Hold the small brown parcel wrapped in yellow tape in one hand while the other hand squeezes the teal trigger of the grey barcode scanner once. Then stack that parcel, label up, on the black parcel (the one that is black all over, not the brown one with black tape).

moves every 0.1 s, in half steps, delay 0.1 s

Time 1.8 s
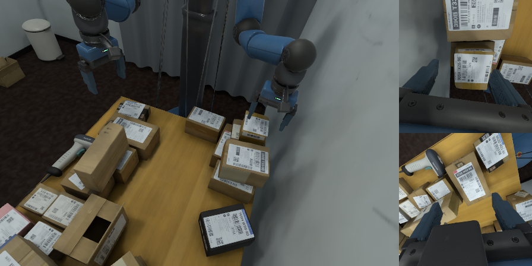C550 R437612385500600499558501581094e438578461 L562623368500600500408500540094e547587443

hold
L500498508494498503500
L499498523484492506500
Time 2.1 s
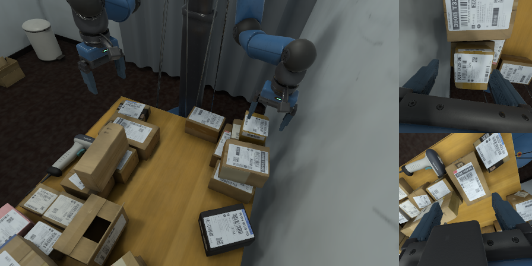C550 R437612384500600499558501581094e438578461 L561623368500600499408500540094e547587443

L498498534475490509500
L498496537471488510500
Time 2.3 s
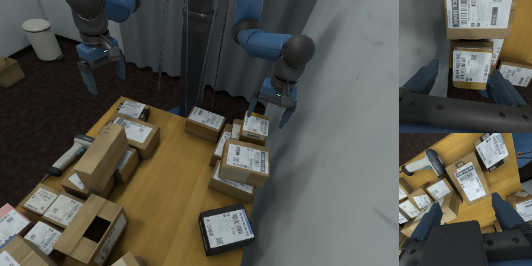C550 R437612384500600499558501582094e438578461 L561623371497600492407500537094e547589448

L498494537473488508500
L498494534475490509500
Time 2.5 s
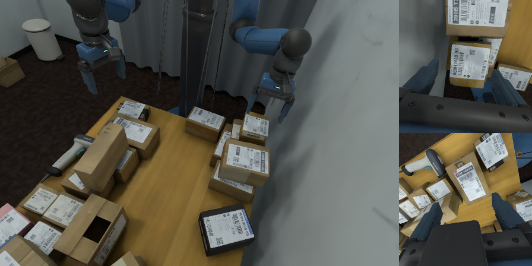C550 R437612384500600499558501582094e438578461 L561623375494598480405501532094e546592457

L499496525480492507500
L499498517488494505500
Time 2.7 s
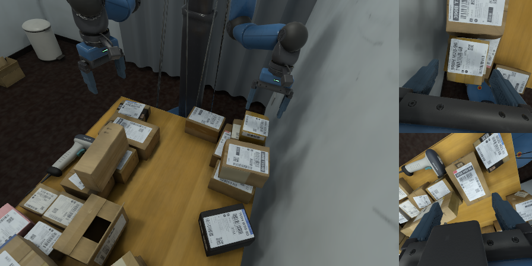C550 R437612385500600499558501581094e438578461 L561622379492596472404500529094e544593466

L500500508494496503500
hold
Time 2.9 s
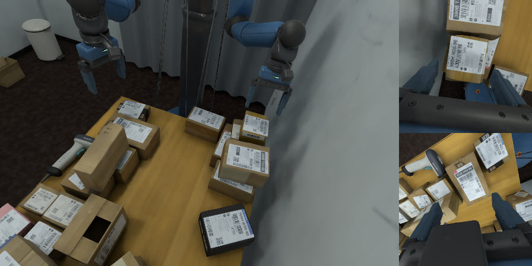C550 R437612385500600499558501581094e438578461 L561622380491594468404500527094e543594470

hold
L500502500
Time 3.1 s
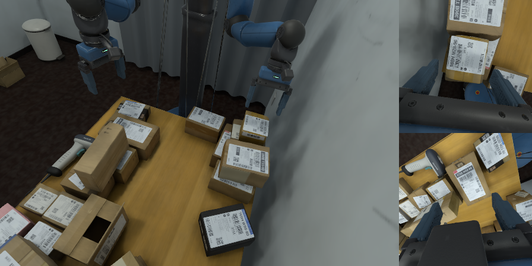C550 R437612384500600499558501581094e438578461 L561622380491594467404500526094e543594471

L497518494
L498536489
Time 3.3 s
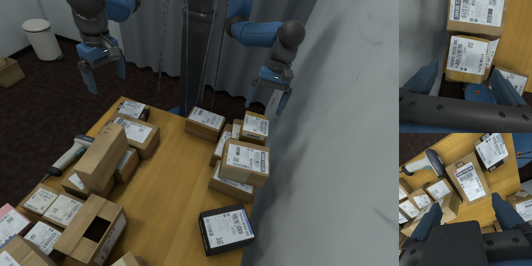C550 R437612384500600499558501582094e438578461 L561624380491594467404500526094e543594471

L496542487
L495542486
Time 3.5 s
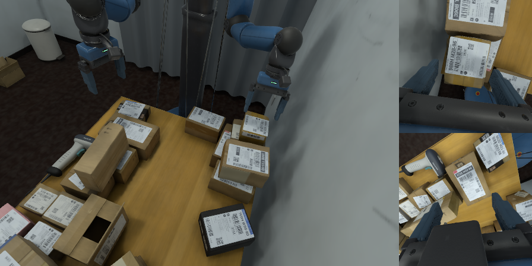C550 R437612385500600499558501582094e438578461 L561627379491594467404500526094e543594471

L496540487
L498534489
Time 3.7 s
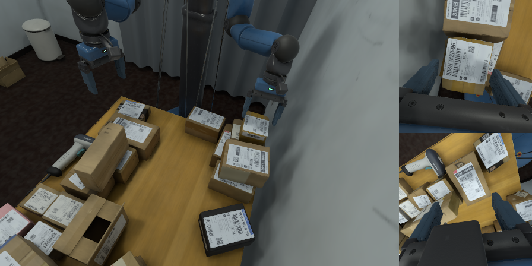C550 R437612384500600499558501582094e438578461 L560632377491594467404500526094e543594471

L498524491
L497514494
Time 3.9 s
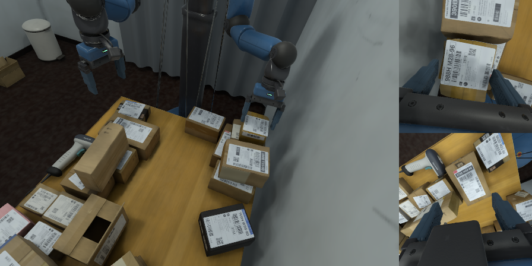C550 R437612384500600499558501582094e438578461 L560636376491594467404500527094e543594471

L499506499
hold
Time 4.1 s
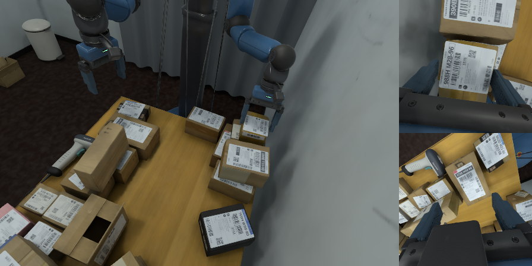C550 R437612384500600499558501582094e438578461 L559637375491594467404500527094e543594470

hold
L500500500500500500497
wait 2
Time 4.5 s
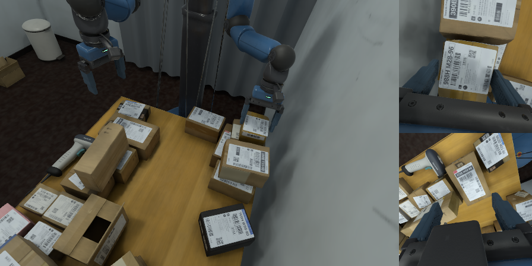C550 R437612384500600499558501582094e438578461 L559637375491594467404500527094e543594470

L503498500500500500497
hold
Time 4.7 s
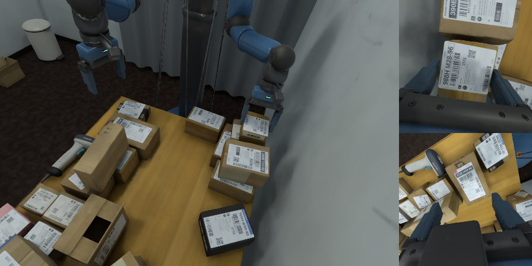C550 R437612384500600499558501582094e438578461 L559637375491594467404500527088e543594470

L500498500500500500497
hold
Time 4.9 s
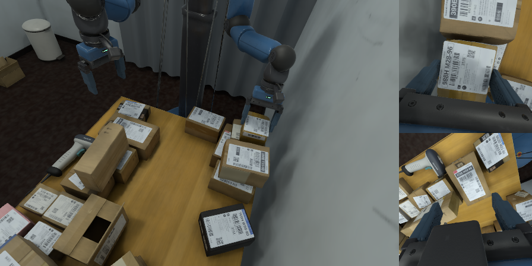C550 R437612384500600499558501582094e438578461 L560637375491594467404500527088e543594470

L500498500499500499497
L500498500500500500497
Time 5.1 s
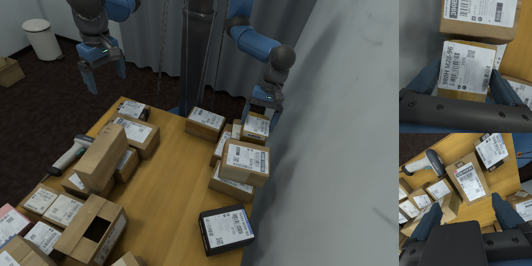C550 R437612384500600499558501582094e438578461 L560637375491594467404500527088e543594470

L500498500500500500497
hold
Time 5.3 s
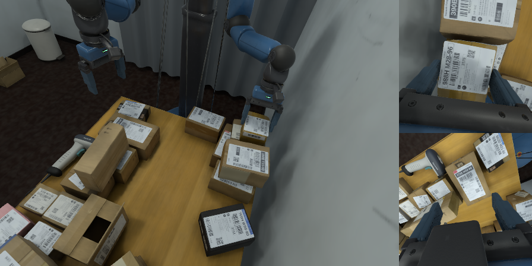C550 R437612384500600499558501582094e438578461 L560637375491594467404500527088e543594470

L500498500500500500497
hold
R492502497500488503478 L500486503
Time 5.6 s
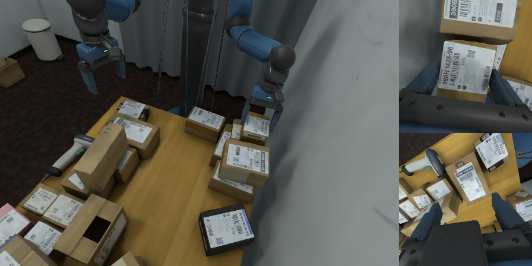C550 R437612384500600499558501582094e438578461 L560637375491594468404500527088e543594470

R474508489498466507500 L501466507
R461512481497448511500 L503446506500500500497
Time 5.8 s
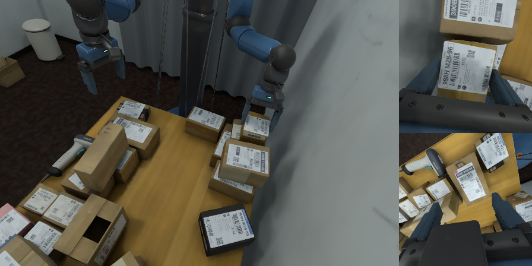C550 R436612384499600499555501584094e438578461 L560636375491594468404500527088e543594470

R456514478496440514500 L500432500
R455516476495436515500 L491434481
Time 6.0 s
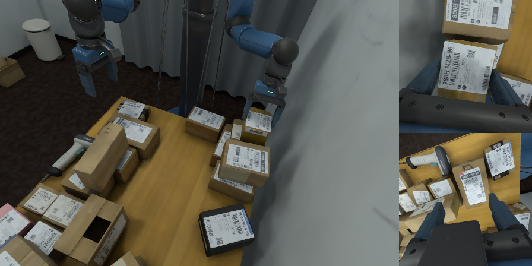C550 R431614381495600496532505595072e437577460 L560629376491594468404500527088e543594469

R455514473495436515500 L483446454
R455516473496436514500 L477460429497500500500
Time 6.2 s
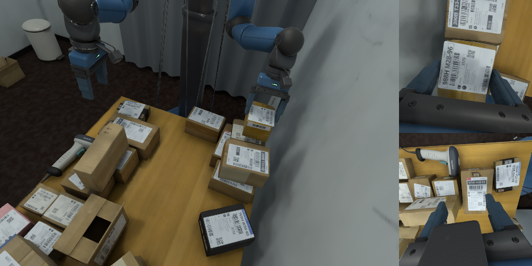C550 R427615379491599494513507599072e436577460 L559623374491594467404500527088e544593466

R455516473496436514500 L471472411
R456516475495436515500 L467478403
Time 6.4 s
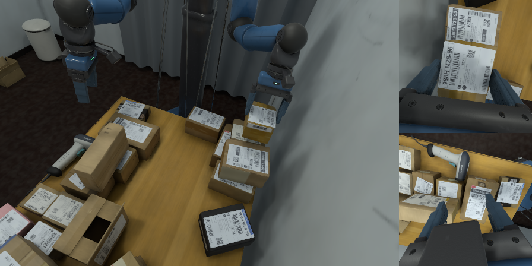C550 R421617376487599489482509598072e434577460 L556618364491594467404500526088e545591454

R456514475495436515500 L466476402
R456514475496436514500 L467476403499498499500
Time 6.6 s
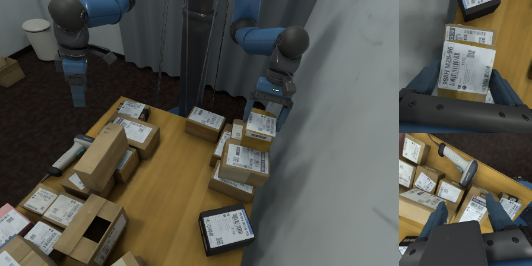C550 R417619373485598485464509593072e434577460 L553617356491594467404500526088e546590449

R456514475496436514500 L467476403
R459514475495438515500 L467476403497498500500
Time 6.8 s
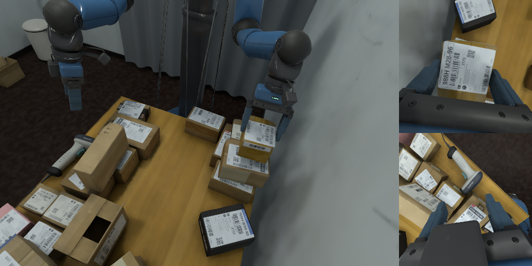C550 R412621370484597480442507581072e432577460 L549614345492594467403501526088e545586439

R463514477495440515500 L467476403
R468512483497450511500 L467478403
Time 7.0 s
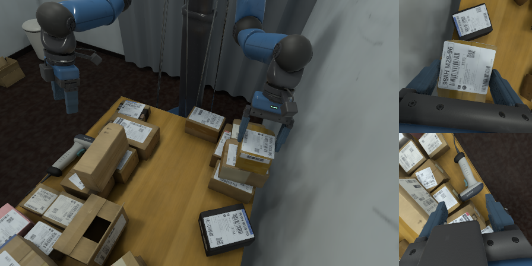C550 R407622368484595475424505565072e430577461 L545612334492594466403501525088e544581430

R478506487498466507500 L468478402497498500500
R488502492498482504500 L468478405
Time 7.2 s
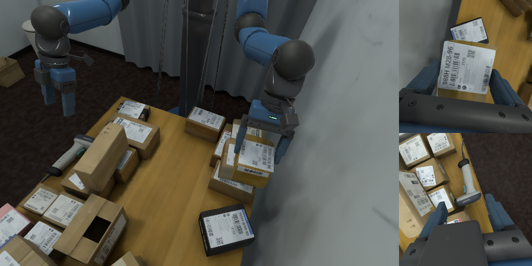C550 R404624365486594470412502548072e428577461 L542610323492594466403501525088e543574420

R496500498 L469476409
R500500503500498500500 L476480425
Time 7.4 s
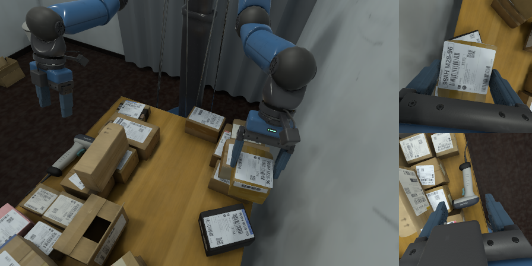C550 R402624364486594469409500541072e427576460 L538608312492594466403501524088e541566411

L484484450
L493490474
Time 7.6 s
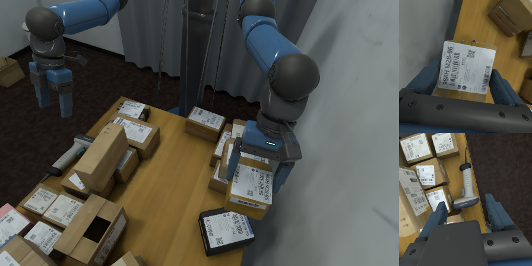C550 R402625364487594469408500540072e427576460 L534606302493594466403501524088e540554401

L498494491
hold
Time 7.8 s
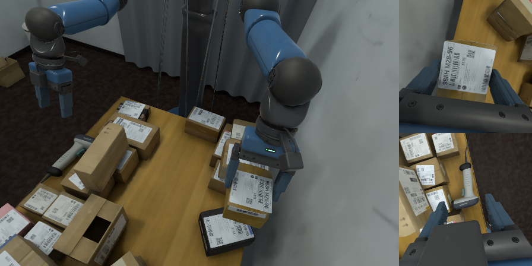C550 R402625364487594469408500540072e427576460 L534605300493594465403501524088e539552400

R501498501
hold
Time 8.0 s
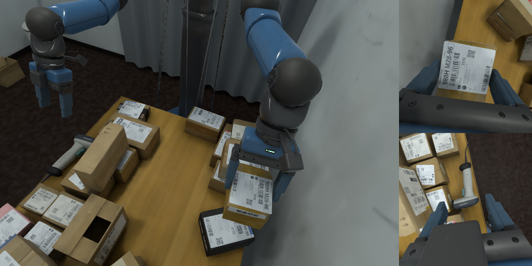C550 R402624364487594469408500540072e427576461 L534605300493593465403501524088e539552400

hold
hold
R499506501e501508501 L501504501e501510501
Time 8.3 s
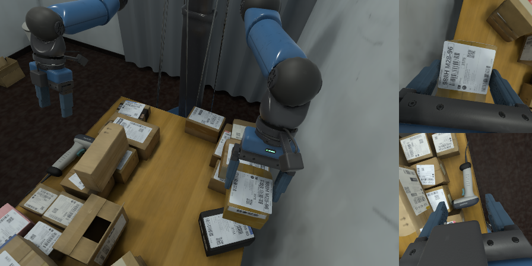C550 R402624364487594469408500540072e427576460 L534605300492593465403501524088e539552400

R500520503e501522501 L501518501e501524501
R501534501e501536501 L500532500e501538501
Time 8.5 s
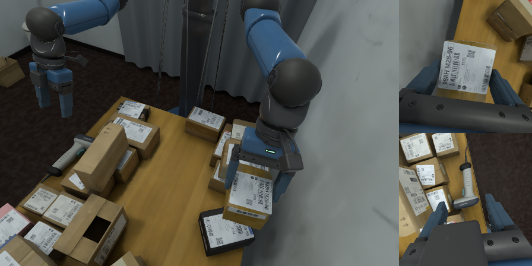C550 R402625364487594469408500540072e427577460 L534606300492593465403501524088e539553400

R500544500e500542500 L500544500e499544501
R500554500e501544501 L500552500e500546503
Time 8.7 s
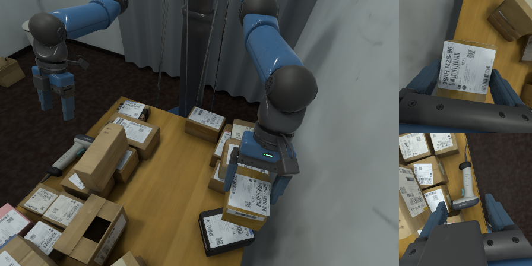C550 R402629364487594469408500540072e427581461 L534610300492593465403501524088e539556400

R500550500e501542501 L499548501e500544503
R500542500e501540501 L499538501e500542503
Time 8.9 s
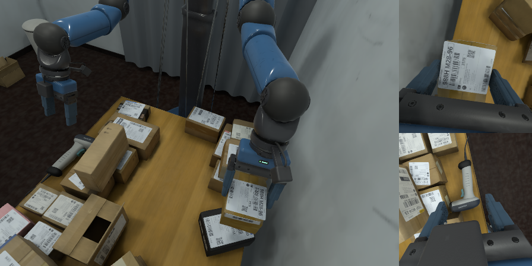C550 R402635364487594469408500540072e427586461 L534616300493593465403501524088e540561400

R499538501e500540500 L500536500e500542500
R500540503e501542501 L501538501e501544501
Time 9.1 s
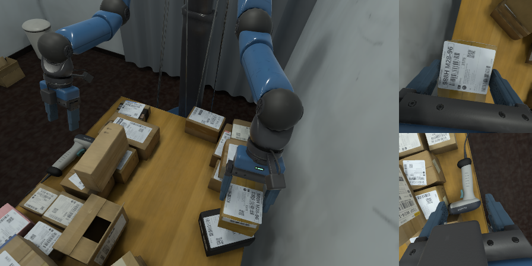C550 R402640364487594469408500540072e427591461 L534621299492593465403501524088e539566400

R501538501e501542501 L501538501e500544503
R500540500e501542501 L500538500e500544503
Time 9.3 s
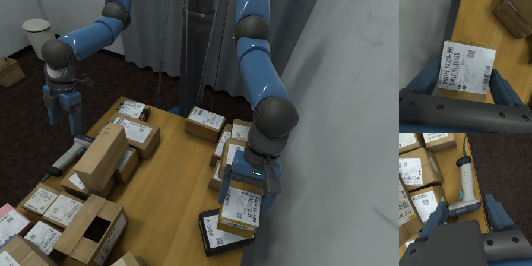C550 R402645364487594469408500540072e427595461 L534626300492593465403501524088e539571400

R500540500e500542500 L500538500e500544503
R499532501e500542500 L499530501e500544503
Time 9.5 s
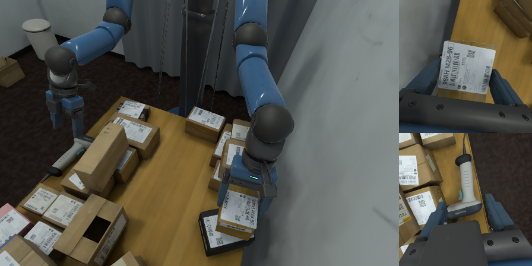C550 R402651364487594469408500540072e427603461 L534631299492593465403501524088e539578400

R500518503e500530500 L500516503e500534503
R500504503
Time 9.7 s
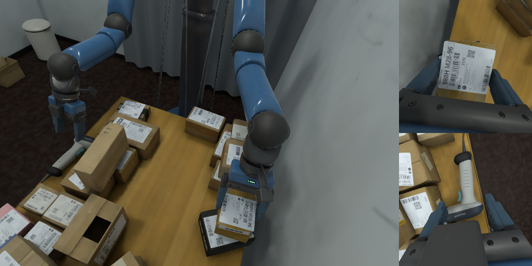C550 R402654364487594469408500540072e427605461 L534634299492593465403501524088e539581400

hold
hold
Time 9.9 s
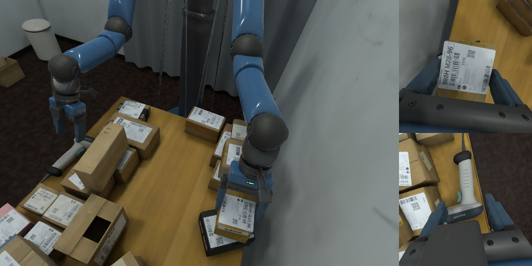C550 R402654364487594469408500540072e427607460 L534635299493593465403501524088e539582400

hold
hold
